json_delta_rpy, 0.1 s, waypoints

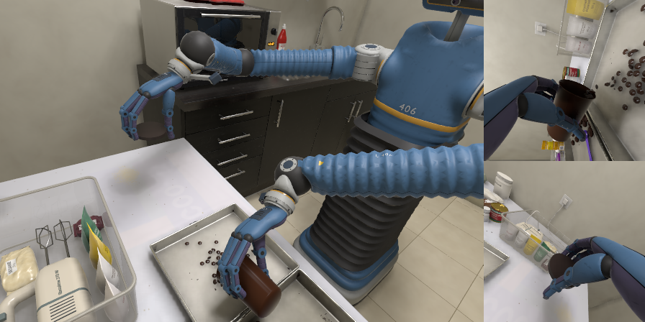R 947 -249 239, 22 14 -97, 98 2 22, 80, tips 16 2 145, 23 96 142, 6 98 142, -11 95 137. L 923 134 91, 33 53 -78, -94 16 -30, 72, tips 14 2 144, 23 -86 143, 5 -83 143, -10 -81 138. Camera 1140 316 570, -53 -63 -57, -80 59 10

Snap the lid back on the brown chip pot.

{"right": {"position": {"x": -1.7, "y": 0.2, "z": 3.7}, "rotation": {"roll": -0.2, "pitch": -0.2, "yaw": -0.1}, "grip": 0.56, "thumb": {"thumb_x": 1.6, "thumb_y": 28.5, "thumb_z": 2.0}, "index": {"index_x": -1.9, "index_y": -21.5, "index_z": -1.1}, "middle": {"middle_x": 0.7, "middle_y": -13.0, "middle_z": -1.5}, "ring": {"ring_x": 1.0, "ring_y": -4.3, "ring_z": -0.2}}, "left": {"position": {"x": 7.3, "y": -13.8, "z": -0.9}, "rotation": {"roll": -0.6, "pitch": -0.1, "yaw": -0.3}, "grip": 0.49, "thumb": {"thumb_x": -0.2, "thumb_y": -21.1, "thumb_z": 2.7}, "index": {"index_x": -1.1, "index_y": 14.2, "index_z": -1.6}, "middle": {"middle_x": -0.4, "middle_y": 14.0, "middle_z": -4.0}, "ring": {"ring_x": -0.1, "ring_y": 3.4, "ring_z": -0.3}}}
